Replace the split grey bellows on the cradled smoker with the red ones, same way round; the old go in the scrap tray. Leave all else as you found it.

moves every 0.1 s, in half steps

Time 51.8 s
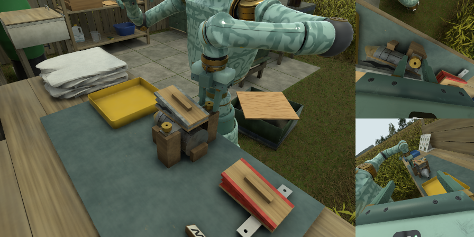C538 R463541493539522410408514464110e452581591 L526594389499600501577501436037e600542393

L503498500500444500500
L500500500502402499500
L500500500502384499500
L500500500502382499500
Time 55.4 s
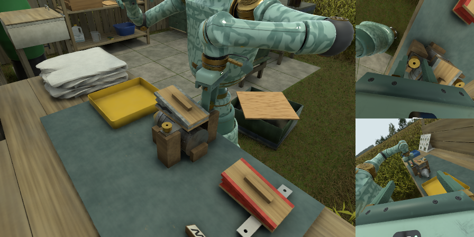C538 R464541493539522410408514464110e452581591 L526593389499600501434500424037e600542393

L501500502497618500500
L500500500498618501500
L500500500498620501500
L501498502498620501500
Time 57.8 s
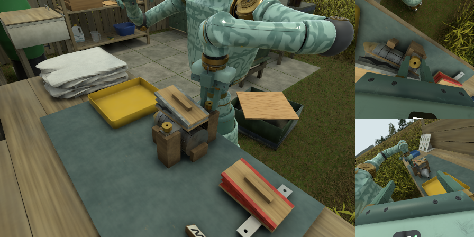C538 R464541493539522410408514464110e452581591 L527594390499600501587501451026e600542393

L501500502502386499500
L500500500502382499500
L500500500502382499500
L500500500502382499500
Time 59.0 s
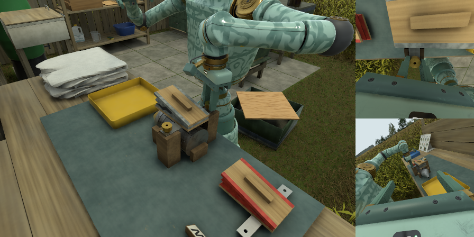C538 R464541494539522410408514464110e452581591 L527594390500600501451499587026e600542393

L500500500503382500500
L500500500503382500500
L500498500503382500500
L500498500503382500500
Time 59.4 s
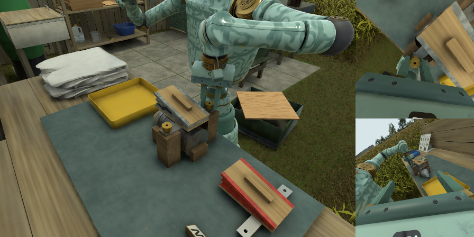C538 R463541494539522410408514464110e452581591 L527594390500600501402500518026e600542393

L500498500503382500500
L500498500503382500500
L500498500502382499500
L500500500502382499500
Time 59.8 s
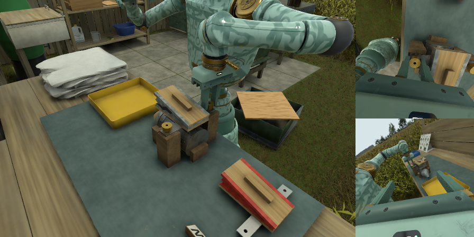C538 R463541493539522410408514464110e452581591 L527593390500600501423500436026e599542393

L500500500502384499500
L500500500502384499500
L500498500503382500500
L501498502503390500500
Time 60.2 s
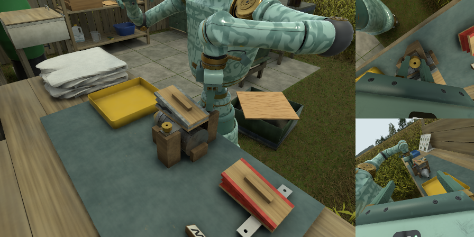C538 R464541493539522410408514464110e452581591 L527593390500600500500500400026e599542393

L501500502503432500500
L501500502503474500500
hold
hold
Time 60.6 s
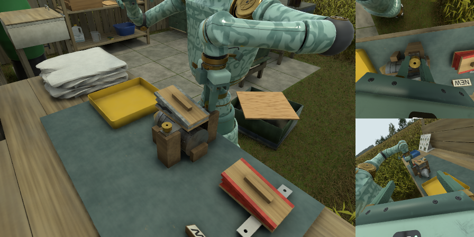C538 R463541493539522410408514464110e452581591 L527593390499600500530501405026e600542393

L501498502502548499511
L501498502500598500500
L500500500500616500500
L500500500500616500500
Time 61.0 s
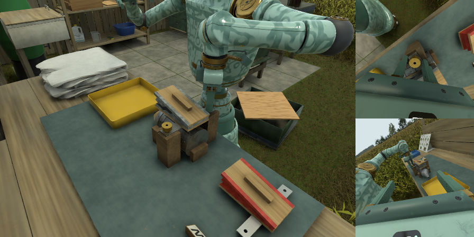C538 R464541493539522410408514464110e452581591 L527593390500600501475501403037e599542393

L500500500500618500500
L500500500498618501500
L501498502498618501500
L501498502498618501500
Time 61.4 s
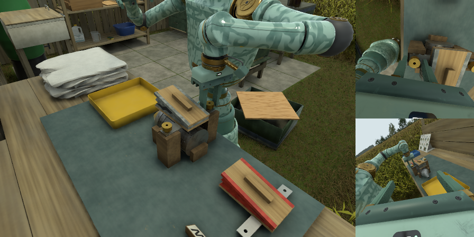C538 R463541493539522410408514464110e452581591 L527593390500600501409500458037e599542393

L500500500498616501500
L500500500498616501500
L500498500498616501500
L501498502498618501500
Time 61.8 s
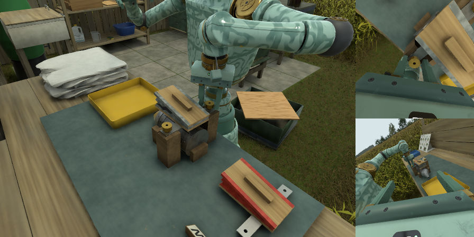C538 R463541493539522410408514464110e452581591 L526593390500600501409499542037e599542393

L501500502500618500500
L500500500500618500500
L500500500498618501500
L500498500498618501500
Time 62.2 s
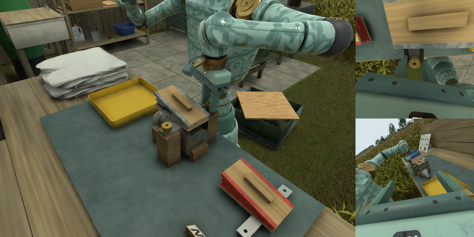C538 R463541493539522410408514464110e452581591 L526594390500600501474499597037e599542393

L500498500498618501500
L500500500498616501500
L503500500500616500500
L503498500500618500500
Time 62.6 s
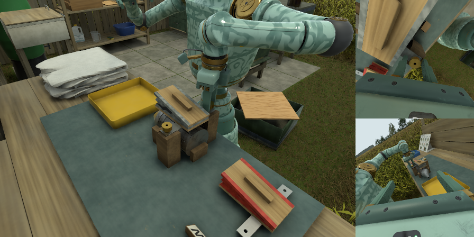C538 R463541493539522410408514464110e452581591 L527594390500600501557499582037e599542393

L500498500498618501500
L500500500498618501500
L501500502498618501500
L501500502500608500479
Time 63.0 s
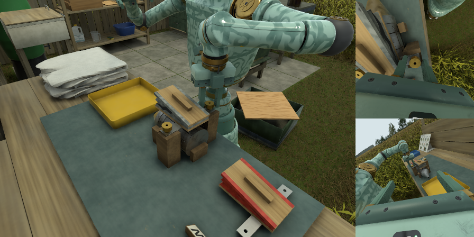C538 R463541493539522410408514464110e452581591 L527594390499600501600501509037e600542393

hold
L500498500500500500500
L500498500500444500500
L500498500502404499500
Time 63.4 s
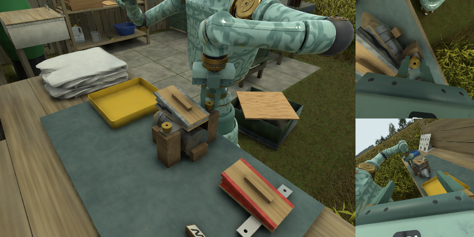C538 R464541493539522410408514464110e452581591 L527594390500600501600500500027e600542393

L500498500502386499500
L500498500502386499500
L500498500502384499500
L500498500502384499500
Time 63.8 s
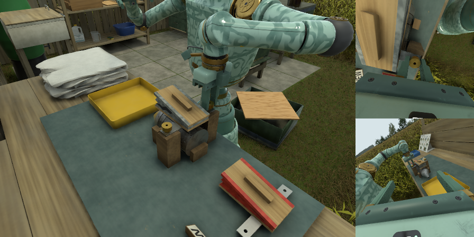C538 R464541493539522410408514464110e452581591 L527593390500600501566499575027e599542393

L500498500502384499500
L500498500502384499500
L501498502502384499500
L501498502502386499500
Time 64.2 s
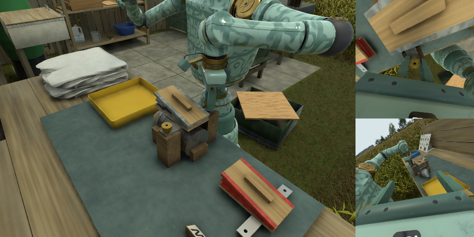C538 R464541493539522410408514464110e452581591 L527593390500600501486499599027e599542393

L501498502503386500500
L501498502503384500500
L501498502503384500500
L501498502503384500500
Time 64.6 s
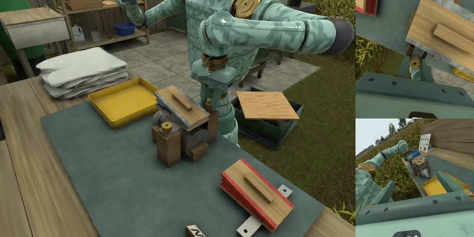C538 R463541493539522410408514464110e452581591 L527593389500600501416499554027e600542393

L501498502503384500500
L500498500503384500500
L498498501502384499500
L498498501502384499500
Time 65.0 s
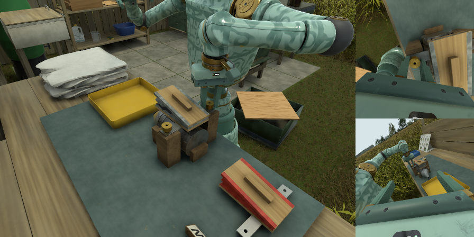C538 R464541493539522410408514464110e452581591 L527593390500600501404500472027e599542393

L501498502503384500500
L501498502503384500500
L501498502502386499500
L500498500502386499500
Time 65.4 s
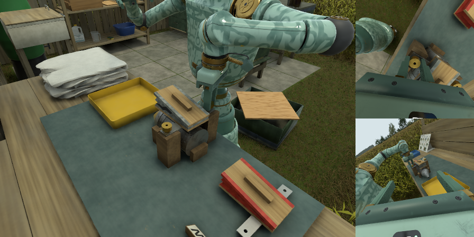C538 R464541493539522410408514464110e452581591 L527593390499600501458500409027e600542393

L500498500502384499500
L500498500503392500500
L500498500503432500500
L501498502503474500500
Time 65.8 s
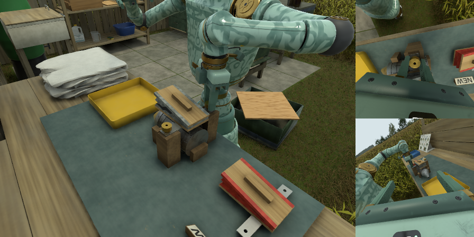C538 R464541493539522410408514464110e452581591 L527593390500600501528501404027e600542393

hold
hold
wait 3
L500496503
hold
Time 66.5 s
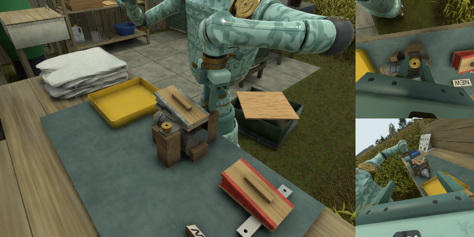C538 R463541493539522410408514464110e452581591 L527593390500600501530501405027e600542393

hold
hold
L501496502500548500510
L501496502500598500500
L501498502500616500500
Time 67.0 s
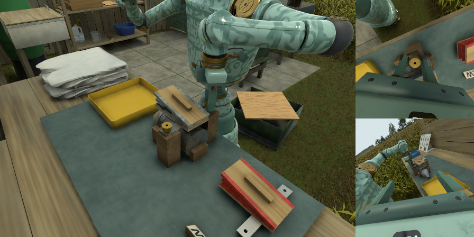C538 R463541493539522410408514464110e452581591 L527593390500600501495501400037e599542393

L500500500498616501500
L500500500498618501500
L501500502498618501500
L500500500500618500500
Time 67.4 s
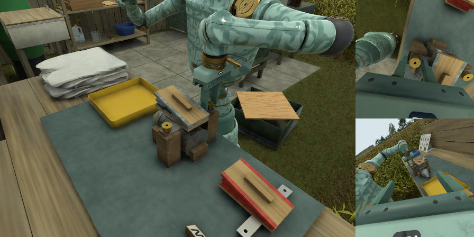C538 R463541493539522410408514464110e452581591 L527593390500600501421500439037e600542393

L500498500500618500500
L500498500498618501500
L501500502498618501500
L501500502498618501500
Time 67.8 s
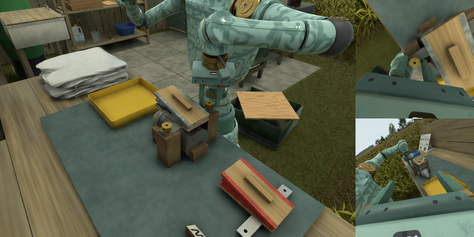C538 R463541493539522410408514464110e452581591 L527593390500600501402500522037e599542393

L500500500498616501500
L500498500498618501500
L500498500498618501500
L500498500498618501500
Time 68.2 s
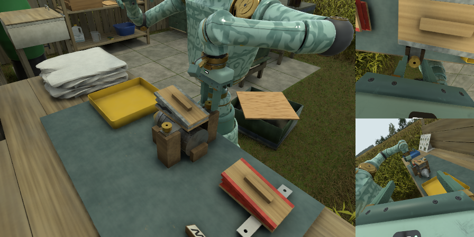C538 R463541493539522410408514464110e452581591 L527593390500600501453499589037e599542393

L500500500500618500500
L501500502500618500500
L501500502498618501500
L503498500498616501500
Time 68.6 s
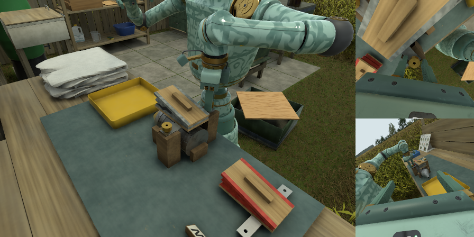C538 R463541493539522410408514464110e452581591 L527593390500600501538499592037e599542393

L500498500498616501500
L500500500500618500500
L500500500500618500500
L500498500498618501500
